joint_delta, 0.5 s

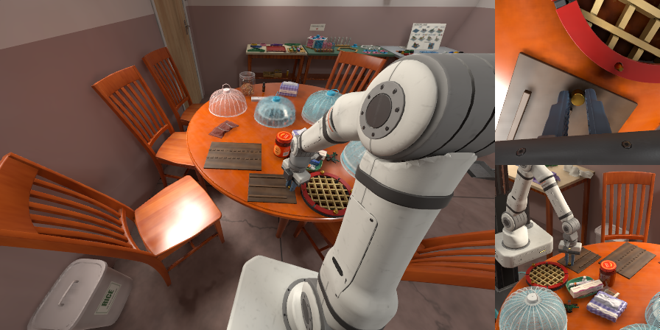R joints -15 15 126 0 39 62, 449 104 22, 0 0 -100, -74 -67 0, 18. Torso joints 325. Camera 1 171 597, 66 18 -73, 26 -96 0

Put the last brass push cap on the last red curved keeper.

R503482494500524497482
